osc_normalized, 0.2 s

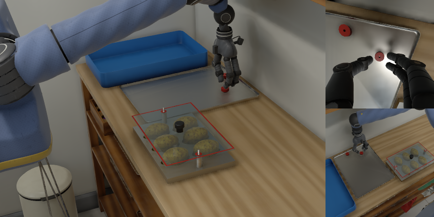R 876 123 54, 1 1 -100, 14 -99 0, 35, tips 0 -30 177, 15 28 178, -15 28 179. Base. Camera 68 -1606 958, 27 84 -47, 94 -33 -6

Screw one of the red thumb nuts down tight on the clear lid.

[0.012, 0.013, -0.084, 0.000, 0.000, 0.000, 0.54, 0.000, 0.000, 0.000, 0.000, 0.000, 0.000, 0.000, 0.000, 0.000, 0.000, 0.000, 0.000]
